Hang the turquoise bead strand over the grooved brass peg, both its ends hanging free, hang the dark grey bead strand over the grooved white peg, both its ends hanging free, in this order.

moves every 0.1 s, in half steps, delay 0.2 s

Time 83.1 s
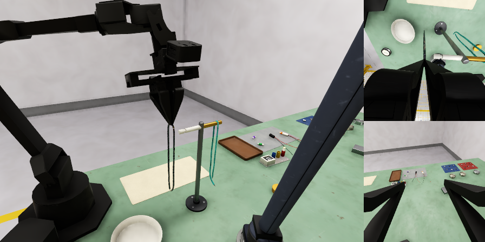C523 R672531374464539584591494542066 L494546350516594470586501551001

hold
hold
hold
hold
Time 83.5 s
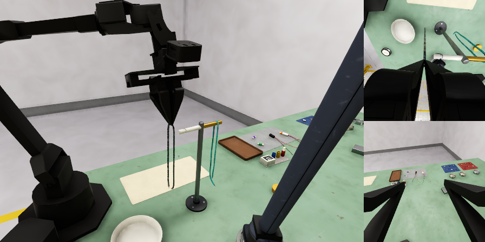C523 R672531374464539584591494542066 L494546350516594470586501551001

hold
hold
hold
hold
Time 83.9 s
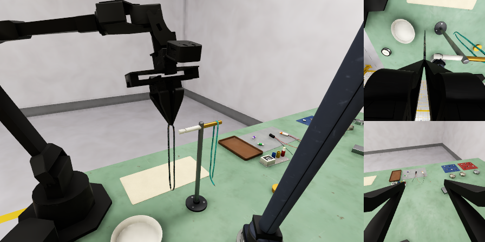C523 R672531374464539584591494542066 L494546350516594470586501551001

hold
hold
hold
hold
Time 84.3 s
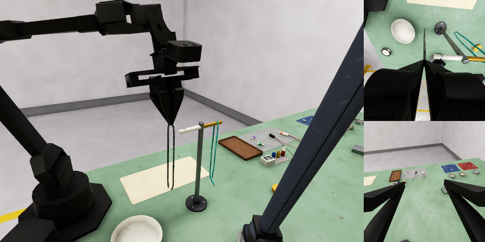C523 R672531374464539584591494542066 L494546350516594470586501551001

hold
hold
hold
hold
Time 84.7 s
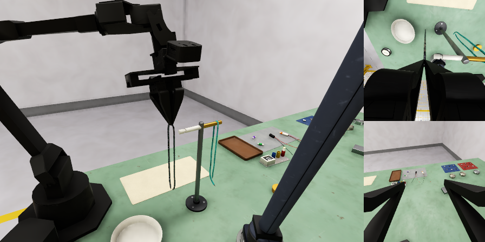C523 R672531374464539584591494542066 L494546350516594470586501551001

hold
hold
hold
hold
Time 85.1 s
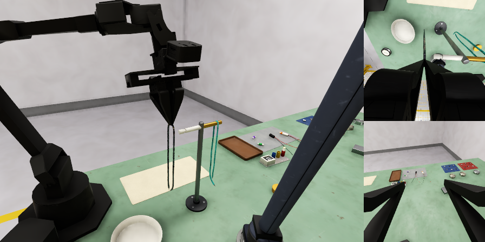C523 R672531374464539584591494542066 L494546350516594470586501551001

hold
hold
hold
hold
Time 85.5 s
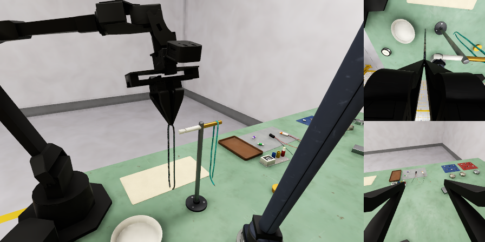C523 R672531374464539584591494542066 L494546350516594470586501551001

hold
hold
hold
hold
